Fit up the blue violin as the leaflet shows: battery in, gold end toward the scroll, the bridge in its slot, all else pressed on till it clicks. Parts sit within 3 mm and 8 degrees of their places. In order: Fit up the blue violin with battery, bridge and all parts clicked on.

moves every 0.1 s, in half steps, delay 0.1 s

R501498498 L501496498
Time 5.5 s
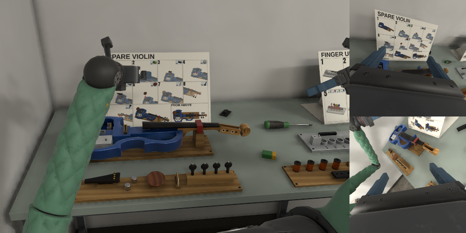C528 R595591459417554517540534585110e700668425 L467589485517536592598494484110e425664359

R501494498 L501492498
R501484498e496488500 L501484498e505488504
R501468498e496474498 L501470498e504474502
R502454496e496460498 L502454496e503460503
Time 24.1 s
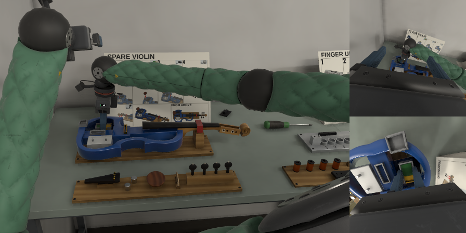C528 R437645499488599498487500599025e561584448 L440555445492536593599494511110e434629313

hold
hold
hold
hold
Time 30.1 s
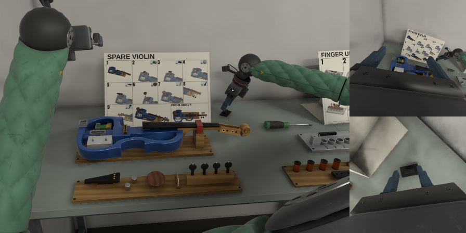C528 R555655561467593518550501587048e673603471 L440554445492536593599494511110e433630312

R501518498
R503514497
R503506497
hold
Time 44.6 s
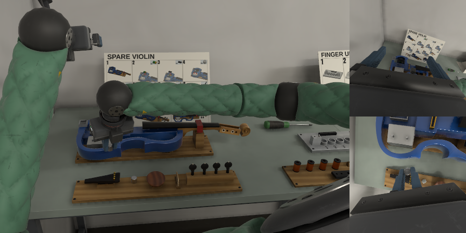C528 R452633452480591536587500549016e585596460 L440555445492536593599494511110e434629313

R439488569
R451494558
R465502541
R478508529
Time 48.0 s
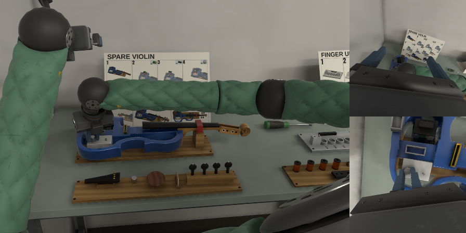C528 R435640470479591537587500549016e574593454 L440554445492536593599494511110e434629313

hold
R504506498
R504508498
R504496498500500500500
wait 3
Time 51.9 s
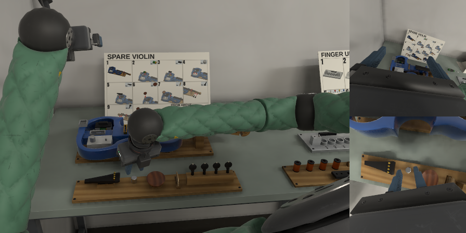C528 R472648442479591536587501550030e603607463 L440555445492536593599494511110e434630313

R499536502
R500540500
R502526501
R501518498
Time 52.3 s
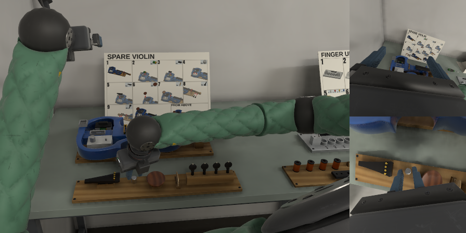C528 R471654442480591537587499549024e602610462 L440555445492536593599494511110e434630313

R501514498
hold
hold
hold
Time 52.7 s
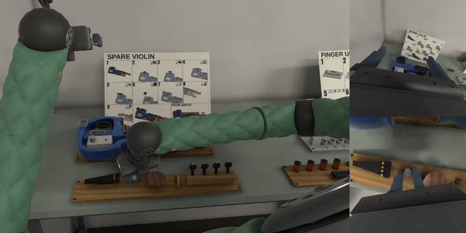C528 R471658442480591537587500549024e602611461 L440555445492536593599494511110e434630313

R503498500500500500476
hold
hold
hold
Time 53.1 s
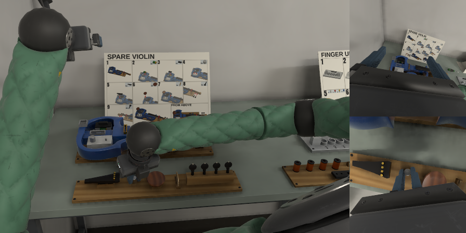C528 R471658442480591537587500549016e602611461 L440555445492536593599494511110e434630313

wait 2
R503466500
R500436503
R488410514
R475406529
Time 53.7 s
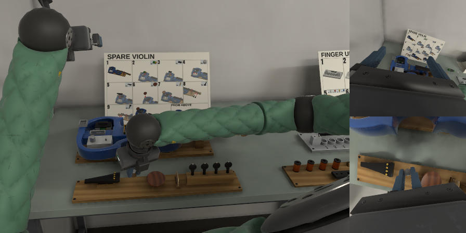C528 R471650443480591537587500549016e602609462 L440555445492536593599494511110e434629313

R460412547
R447430562
R439450572
R434462578
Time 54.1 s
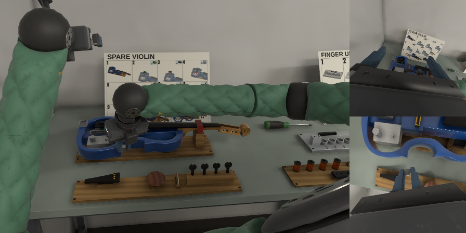C528 R461634454480591537587499549016e595599464 L440555445492536593599494511110e434630313

R438476573
R446488564
R460496550
R476506532
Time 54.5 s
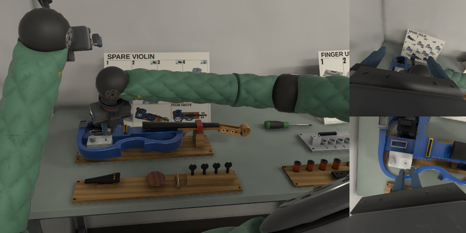C528 R448631468480591537587499549016e586592462 L440555445492536593599494511110e434629313

R489512517
R498512506
R501508498
R503506500
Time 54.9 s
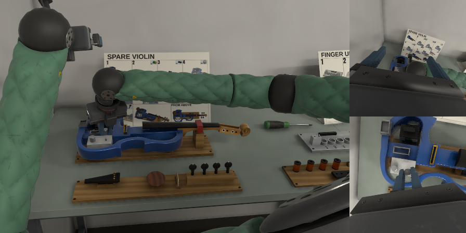C528 R446633471480591537587500549016e583592461 L440555445492536593599494511110e434629313

hold
R503500500
hold
R503500497
hold
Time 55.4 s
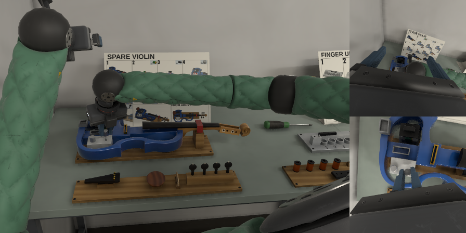C528 R446634471480591537587499549016e583592461 L440555445492536593599494511110e434629313

hold
R503496500
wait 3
R503498500
R502502501
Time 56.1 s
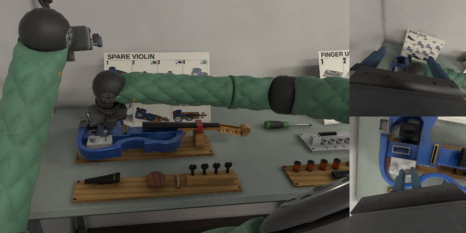C528 R446635471480591537587500549016e583592461 L440555445492536593599494511110e434629313

R503506503
R503508500
R504508498
R503508497
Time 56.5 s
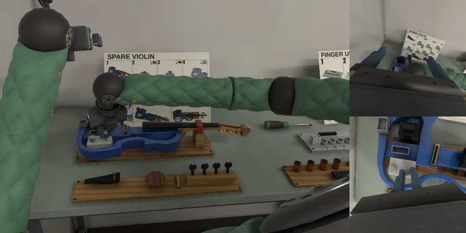C528 R446637472480591537587500549016e583593460 L440555445492536593599494511110e434629313

R503506500
R503504500
hold
R504500498
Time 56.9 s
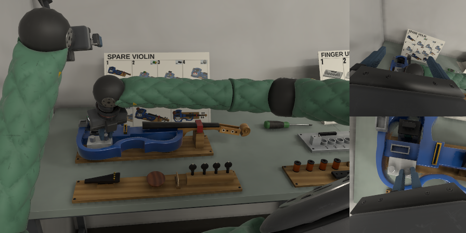C528 R445639472480591537587500549016e583594460 L440555445492536593599494511110e434629313

R504500498
R503500500
R503500500
hold
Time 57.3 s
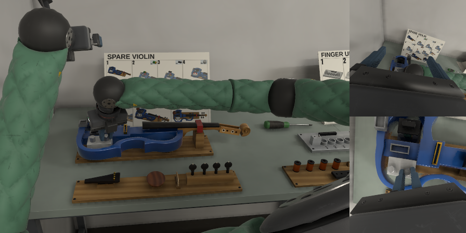C528 R445639472480591537587500549016e584594460 L440555445492536593599494511110e434629313

R503500500
hold
R503502500
hold
R503502500
R503504500
hold
R503506500
hold
R503496500500500500500
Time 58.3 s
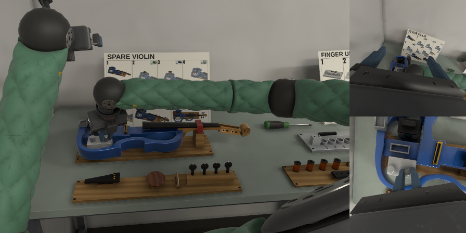C528 R445640472479590537587500549016e583595460 L440555445492536593599494511110e434629313

hold
hold
hold
hold
L504496498
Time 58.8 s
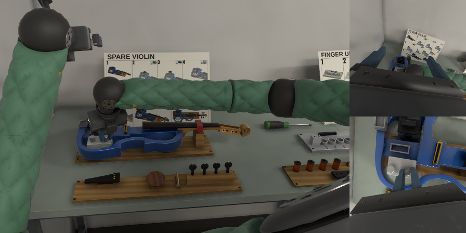C528 R445640472480591537587500549016e583595460 L440555445492536593599494511110e434630313

R503496500500500500515
R503496500500500500509
hold
hold
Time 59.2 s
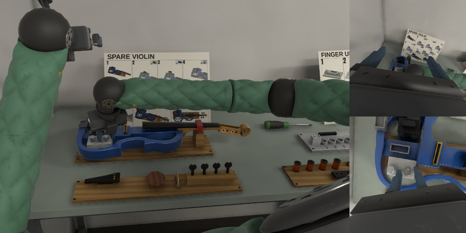C528 R445640472480591537587500549031e583594460 L440555445492536593599494511110e434629313

hold
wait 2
R504480498500496500500
R503464497498492499500
R504462493498480496500
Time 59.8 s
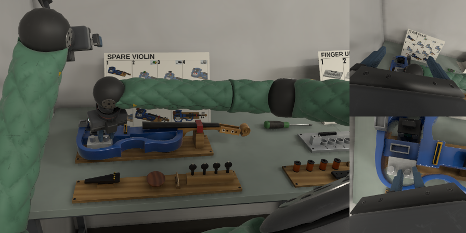C528 R446639472480591537587499550025e584594460 L440555445492536593599494511110e434630313

R503472484495470493500
R505480473495466493500
R504484464495464493500
R506488453495462493500
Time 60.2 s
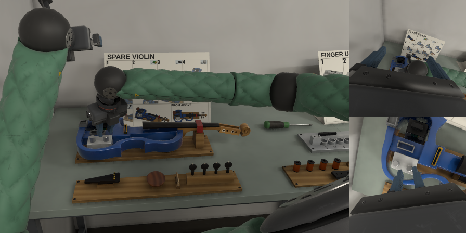C528 R446633469477592530576498565025e585590462 L440555445492536593599494511110e434629313

R505492444495462493500
R506498434495462496500
R506502431497462497521
R508504438497462497500
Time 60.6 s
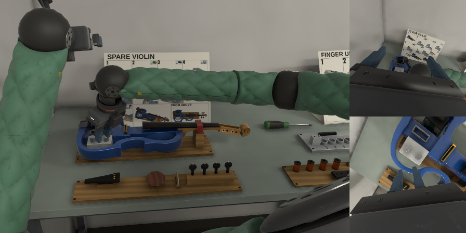C528 R446632458474594521556497583025e586590463 L440555445492536593599494511110e434630313

R505508444497462497500
R505514454496462499500
R504518459497462500500
R506522465497462503500
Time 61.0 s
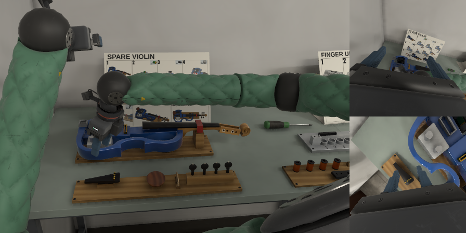C528 R447634446471595512531498595046e587592463 L440555445492536593599494511110e434630313

R505526470497462503500
R504528477497464503500
R503528481499466502500
R502526488500472503500
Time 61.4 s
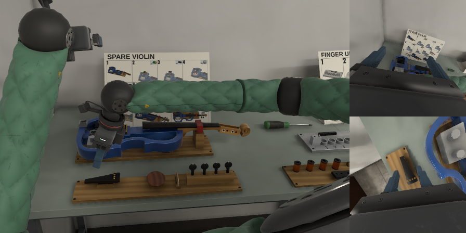C528 R447640440468595502505500600046e589595463 L440555445492536593599494511110e434630313

R502518494500480503500
R503510497499488502500
R503506497499492502500
R503504497
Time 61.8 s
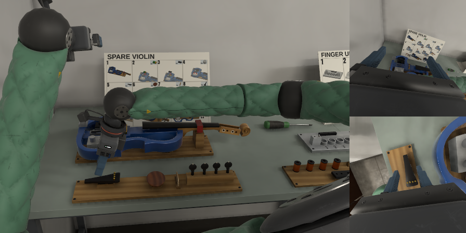C528 R447645439467594497489500599046e590597463 L440555445492536593599494511110e434630313

R504502498500498503500
R503502500
R503502500
hold
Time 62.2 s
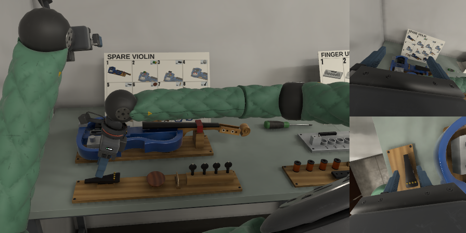C528 R447646438465594496487500599046e591598462 L440555445492536593599494511110e434630313

hold
hold
R504518498500500497500
R504536498
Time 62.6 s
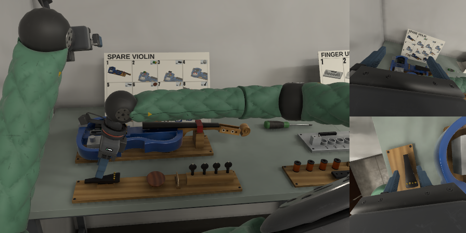C528 R447647438465594496487500599046e591598462 L440555445492536593599494511110e434630313

R504538498
R503528500
R503518500
R503514500
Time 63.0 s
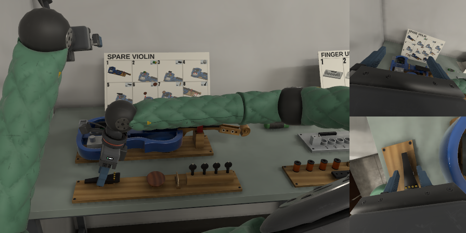C528 R447655438467594495487500599046e591601461 L440555445492536593599494511110e434630313

hold
hold
R503496497
R503496497500498500460
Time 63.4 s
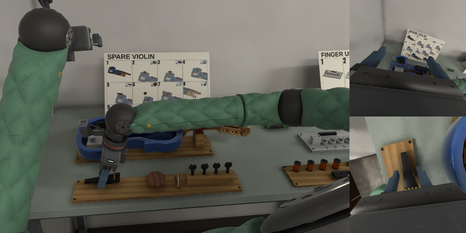C528 R447656438467594495487500599046e591602461 L440555445492536593599494511110e434630313

R503496500500498500460
R503496500500500500460
R503496500500500500461
hold
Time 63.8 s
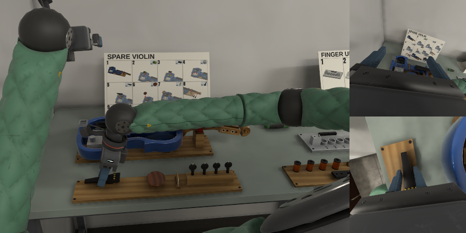C528 R447656438467594495487500599030e591602461 L440555445492536593599494511110e434630313

hold
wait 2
R503470500
R502440501
R495410506
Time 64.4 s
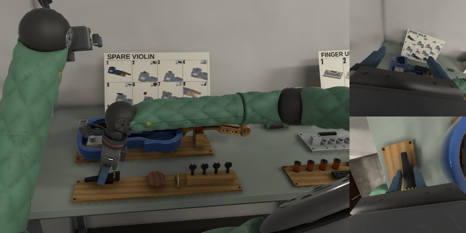C528 R447653439467594495486500599030e591602461 L440555445492536593599494511110e434630313

R487404518500502500500
R475418547
R468442578
R468462596
